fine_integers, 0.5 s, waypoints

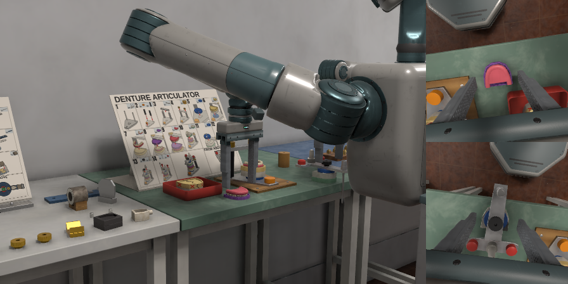R 421 -181 899, 0 0 -100, 1 100 0, 82. L 452 154 866, 0 0 -100, -1 100 0, 82. Base. Camera -615 1078 1220, 78 -61 -17, -61 -79 1
42131,-18068,89887,87,31395,46,8185,45246,15446,86624,-140,31382,-18,8211,0,0,0

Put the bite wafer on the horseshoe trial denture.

42130,-18054,89892,88,31396,62,8185,45165,15451,83287,-142,31366,-6,8210,1,1,-3
